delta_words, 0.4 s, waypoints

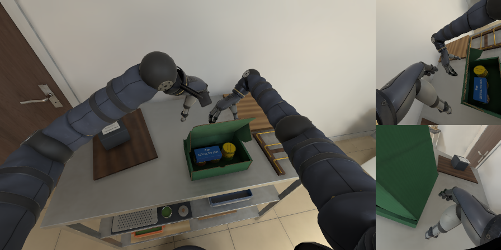R 171 507 507, 4 96 -27, -99 0 -15, 96, tips 15 -12 123, 21 106 124, 4 106 126, -12 107 121, -28 105 102. L 24 319 393, 1 98 20, -64 16 -75, 96, tips 16 12 123, 21 -106 124, 4 -106 126, -12 -106 122, -28 -105 102. Base. Head -9 46. Camera 610, 0 72 70, 100 0 0

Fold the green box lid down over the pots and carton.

R right 1 down 1t500500501m500500500r500500500l500499501 L right 82 down 1 away 33 tipaway 4 ccw 21 tipright 10t500500501i500499500m500500500r500500500l500500500 B500500500 E501500
